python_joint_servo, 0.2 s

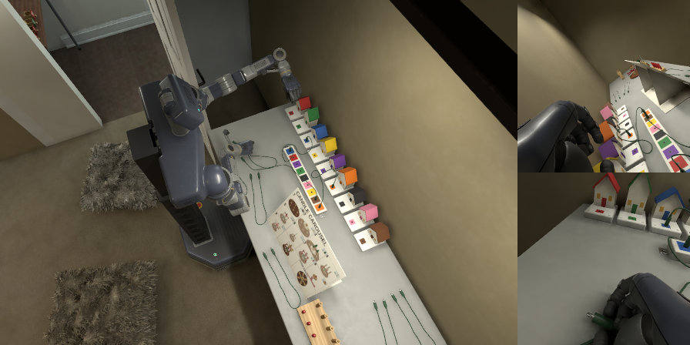R joints -32 16 -52 73 -30 -60 109, 312 212 -2, 4 46 -89, 100 -7 1, 10, tips 18 29 106, 18 65 108, 6 43 74, -10 41 66, -21 39 60. L joints 34 66 -45 42 108 -98 -84, 579 187 283, 0 -50 -87, -1 87 -50, 12, tips 18 -28 106, 18 -65 107, 7 -44 75, -10 -41 66, -21 -39 59. Torso joints 618. Base. Camera 79 -742 1607, 14 43 -89, 93 -37 -3
right.servo_j([-0.560, 0.272, -0.902, 1.275, -0.516, -1.043, 1.897])
right.gripper.move(0.010)
right.move_thumb(0.018, 0.029, 0.106)
right.move_index(0.018, 0.065, 0.108)
right.move_middle(0.006, 0.043, 0.074)
right.move_ring(-0.010, 0.041, 0.066)
right.move_little(-0.021, 0.039, 0.060)
left.servo_j([0.595, 1.158, -0.782, 0.736, 1.893, -1.704, -1.474])
left.gripper.move(0.012)
left.move_thumb(0.018, -0.028, 0.106)
left.move_index(0.018, -0.065, 0.107)
left.move_middle(0.007, -0.044, 0.075)
left.move_ring(-0.010, -0.041, 0.066)
left.move_little(-0.021, -0.039, 0.059)
torso.move(0.618)
base.move(0.000, 0.000, 0.000)

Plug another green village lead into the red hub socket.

right.servo_j([-0.563, 0.274, -0.903, 1.267, -0.516, -1.042, 1.900])
right.gripper.move(0.004)
right.move_thumb(0.018, 0.033, 0.107)
right.move_index(0.018, 0.061, 0.108)
right.move_little(-0.022, 0.039, 0.059)
left.servo_j([0.594, 1.160, -0.782, 0.732, 1.893, -1.704, -1.475])
left.move_thumb(0.018, -0.027, 0.106)
left.move_middle(0.007, -0.044, 0.074)
left.move_ring(-0.011, -0.040, 0.066)
left.move_little(-0.022, -0.039, 0.060)
